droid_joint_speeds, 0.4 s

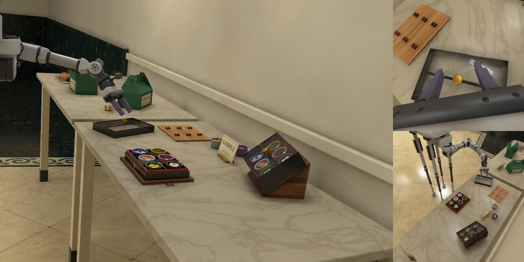R joints -85 94 98 110 66 41 33, 753 123 92, 49 -51 -71, -72 -70 1, 61. Torso joints 607. Base. Camera 99 -1708 543, 47 85 -25, 88 -46 11

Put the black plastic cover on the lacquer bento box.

[-0.01, -0.04, 0.01, -0.06, -0.02, 0.03, 0.08, 0.45, 0.000, 0.000, 0.000, 0.000]
